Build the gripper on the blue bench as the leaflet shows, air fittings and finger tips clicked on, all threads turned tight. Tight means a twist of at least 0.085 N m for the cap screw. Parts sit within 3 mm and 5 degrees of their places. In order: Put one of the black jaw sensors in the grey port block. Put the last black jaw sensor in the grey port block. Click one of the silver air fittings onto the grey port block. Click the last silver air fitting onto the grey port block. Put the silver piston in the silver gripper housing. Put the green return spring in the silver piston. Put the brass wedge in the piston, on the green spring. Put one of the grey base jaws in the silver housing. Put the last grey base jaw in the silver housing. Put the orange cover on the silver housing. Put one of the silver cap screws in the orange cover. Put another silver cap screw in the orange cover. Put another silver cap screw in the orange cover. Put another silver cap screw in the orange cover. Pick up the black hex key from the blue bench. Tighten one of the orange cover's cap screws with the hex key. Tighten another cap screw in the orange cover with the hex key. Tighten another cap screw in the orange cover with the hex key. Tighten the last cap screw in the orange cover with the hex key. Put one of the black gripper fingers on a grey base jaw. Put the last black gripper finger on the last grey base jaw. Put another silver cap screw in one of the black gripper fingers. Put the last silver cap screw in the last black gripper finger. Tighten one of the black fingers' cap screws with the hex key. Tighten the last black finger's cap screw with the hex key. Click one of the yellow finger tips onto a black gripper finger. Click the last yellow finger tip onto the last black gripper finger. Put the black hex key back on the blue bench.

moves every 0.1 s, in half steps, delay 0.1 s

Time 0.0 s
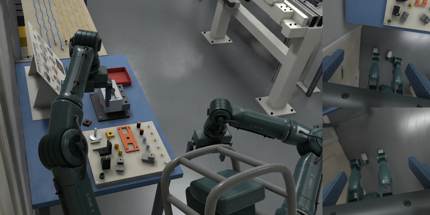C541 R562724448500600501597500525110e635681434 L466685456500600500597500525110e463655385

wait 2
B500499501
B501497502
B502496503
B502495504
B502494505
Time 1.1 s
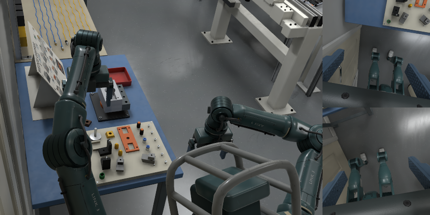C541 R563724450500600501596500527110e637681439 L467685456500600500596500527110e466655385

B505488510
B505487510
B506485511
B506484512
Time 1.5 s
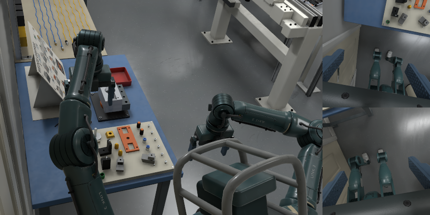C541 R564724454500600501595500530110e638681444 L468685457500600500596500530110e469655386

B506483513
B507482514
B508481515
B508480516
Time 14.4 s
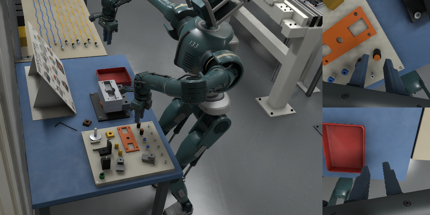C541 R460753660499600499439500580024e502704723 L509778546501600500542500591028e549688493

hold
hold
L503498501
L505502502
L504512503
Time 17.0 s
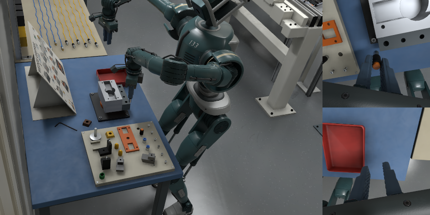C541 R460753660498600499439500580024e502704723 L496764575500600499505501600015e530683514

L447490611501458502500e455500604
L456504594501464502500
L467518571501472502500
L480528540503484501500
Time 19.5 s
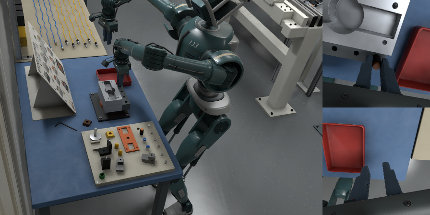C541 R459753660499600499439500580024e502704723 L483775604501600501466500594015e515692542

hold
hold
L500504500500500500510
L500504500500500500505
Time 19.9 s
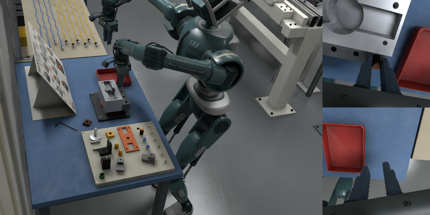C541 R460753660498600499439500580024e502704723 L483776604501600501466500594015e516691542

hold
hold
hold
hold
L500480500
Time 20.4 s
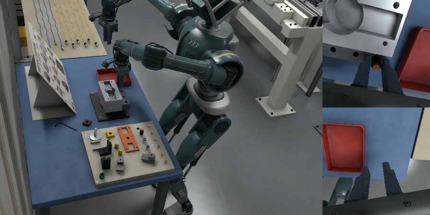C541 R460753660499600499439500580024e502704723 L483776604501600501466500594020e515692543

L501460497
L506450486
L512448467500498500507
L528464432500492500500e531462434
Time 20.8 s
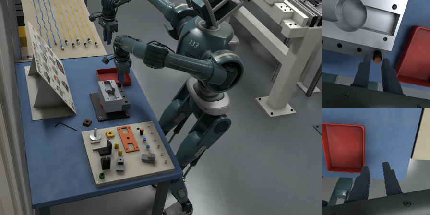C541 R460753660499600499439500580024e502704723 L484769603501600501466500594020e517688540

L546484397500488500500e546464406
L555498379500486500500e558474394
L555506375500486500500e565484395
L555512375499486498500e571494398
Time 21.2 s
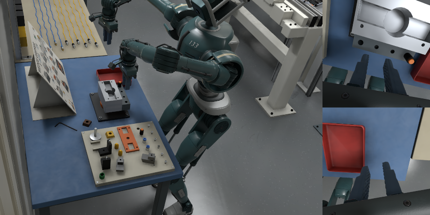C541 R460753660499600499439500580024e502704723 L493764583500600501459499591027e527681521

L556516377499486498500e580502402
L555520375497486499500e588506409
L554524378497486499500e594520416
L548532392499488498500e589546420
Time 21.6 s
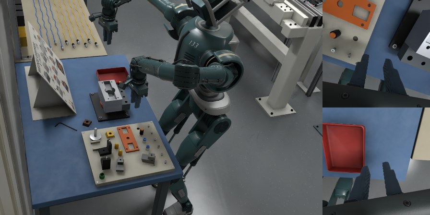C541 R460753660499600499439500580024e502704723 L505767556500600501449499586027e545680500

L541542409499490498500e576564434
L525544444e546558458
L509540478498498501500
L500522496
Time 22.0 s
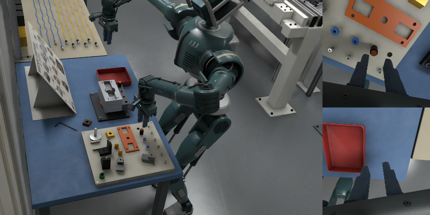C541 R460753660498600499439500580024e502704723 L513775537500600501443499582027e561692485

L500508500
hold
hold
L500506500
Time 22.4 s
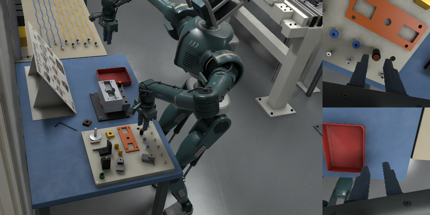C541 R460753660499600499439500580024e502704723 L513778536500600500443499582027e561694485

L500516500
L500528500e491522500
L502532499e495534496
L502524499e498526496
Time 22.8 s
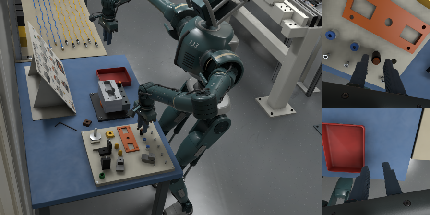C541 R460753660498600499439500580024e502704723 L513783536500600500443500582027e560696485

L500512500500500500473e499510498
hold
hold
hold
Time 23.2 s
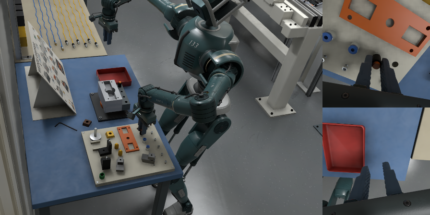C541 R460753660499600499439500580024e502704723 L514785536500600500443500582016e559700485

hold
hold
L500482500
L498460501
L493446513500502500500
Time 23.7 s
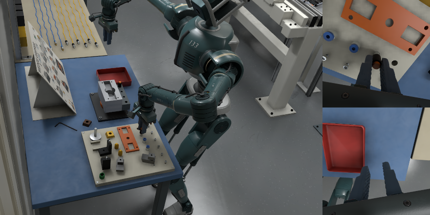C541 R459753660499600499439500580024e502704723 L513782536500600500443500582015e560699484

L484442531499506498500
L465446568499512498500
L448452601500518500500e409464560
L441460618500522500500e397468580
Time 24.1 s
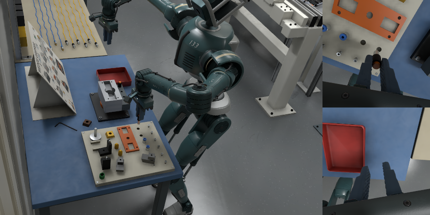C541 R460753660498600499439500580024e502704723 L508770547500600500449500586015e554693488

L441468621501522502500e402480589
L447482611503520501500e418492585
L456496590503516501500
L472514555501510502500
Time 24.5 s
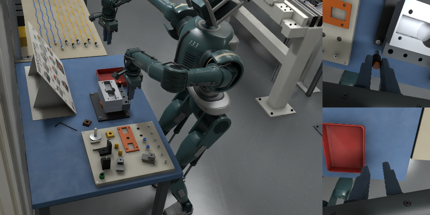C541 R459753660498600499439500580024e502704723 L496764572500600500463500593015e533688507

L488526524
L496520505500502500500
hold
hold
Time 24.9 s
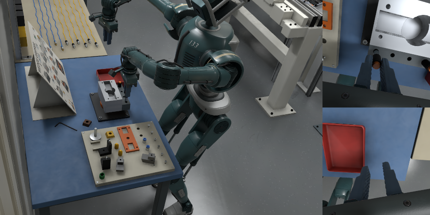C541 R460753660499600499439500580024e502704723 L493768577500600500466500594015e527691514

hold
L502504499502500499500
L502506499501500497500
L502508499
L500508500
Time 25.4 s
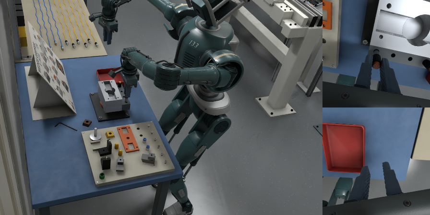C541 R460753660499600499439500580024e502704723 L493769577501600501466500594015e527691513

L500508500
L500508500
hold
hold
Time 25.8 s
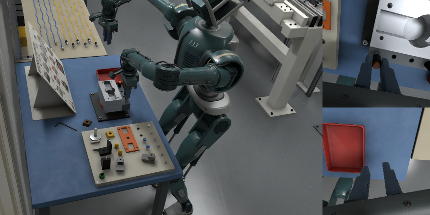C541 R460753660499600499439500580024e502704723 L493770577501600500466500594015e527692514

hold
L500516500
L500532500
L500528500
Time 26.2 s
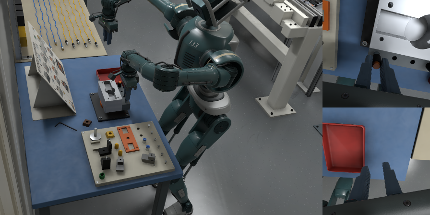C541 R460753660498600499439500580024e502704723 L493773577501600500466500594015e526693514

L500514500
hold
hold
hold
L500504500502500499510
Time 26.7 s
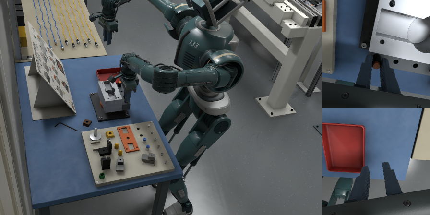C541 R460753660498600499439500580024e502704723 L493775577501600500466500594015e526695514

L500504500502500499505
L500502500500500500500
hold
hold
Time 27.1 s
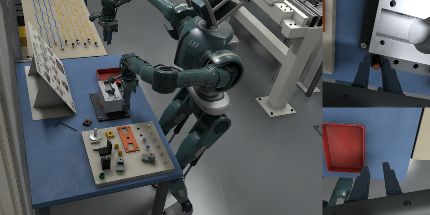C541 R460753660499600499439500580024e502704723 L493776577501600501466500594020e526696514

hold
L500482500
L499464498
L503454489500496500500e515470490
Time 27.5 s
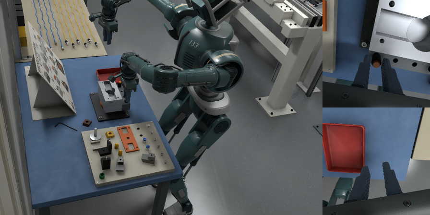C541 R459753660499600499439500580024e502704723 L493773577501600501466500594020e526695514

L512454471500490500506
L530474435500482500500
L545498405500472500500
L552514388500468500500e587504415
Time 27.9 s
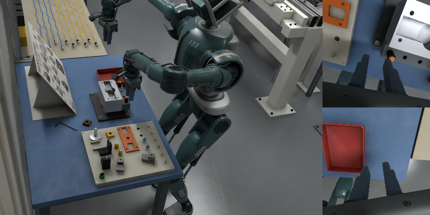C541 R459753660499600499439500580024e502704723 L498766567501600501457500590026e533690507

L555522384500466500500e597508421
L555528384498466501500e604516426
L554532387497466499500e605526437
L548542397499470498500e598530450
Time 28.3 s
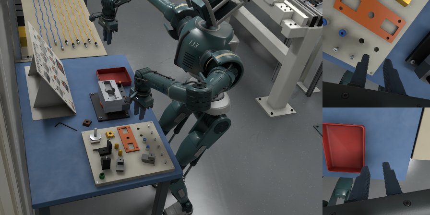C541 R460753660499600499439500580024e502704723 L510771541500600501435499576026e554692489

L539548415500474500500
L524544450498484501500
L511536481
L502520495
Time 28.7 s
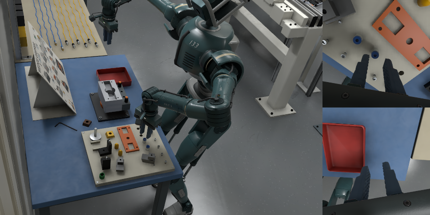C541 R460753660498600499439500580024e502704723 L517781526499600501424499565026e571699481

L499506498
hold
hold
L498508501
L500516500
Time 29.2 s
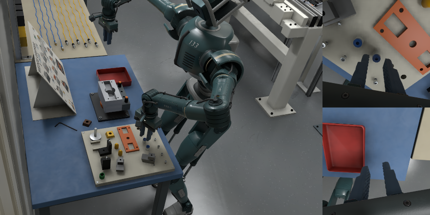C541 R460753660499600499439500580024e502704723 L517783526500600500424500565026e571700481

L500524500e496522497
L500526500e498524496
L502520499e495514503
L500510500500500500474e496506502
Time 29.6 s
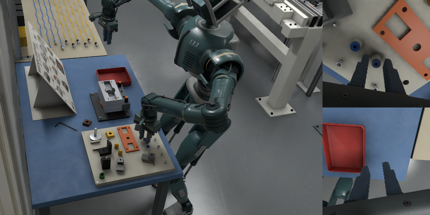C541 R460753660499600499439500580024e502703723 L517788526500600500424500565026e570703480

L498502501
hold
hold
R500500500
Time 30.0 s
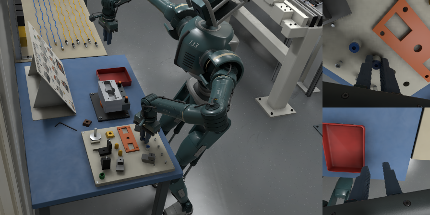C541 R460753660498600499439500580024e502704723 L517788526500600500424500565015e570704480

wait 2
L502484499
L500466500
L497448508
L490436521499504498500
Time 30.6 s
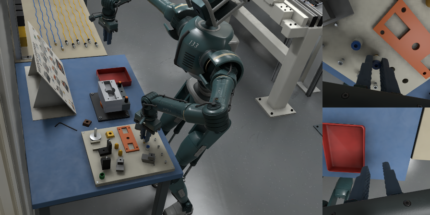C541 R460753660499600499439500580024e502704723 L517785526500600500424499565015e571703480

L474438554499512498500
L460446588500520500500e415460537
L452454608500524500500e398460550
L449460614500524500500e393468564
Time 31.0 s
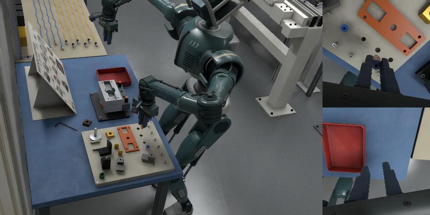C541 R460753660498600499439500580024e502704723 L512772537500600500430500571015e561696484

L449468614503524501500e402476571
L449472614503524501500e410482578
L450474616501524502500e414488587
L449480619501526502500e421494595
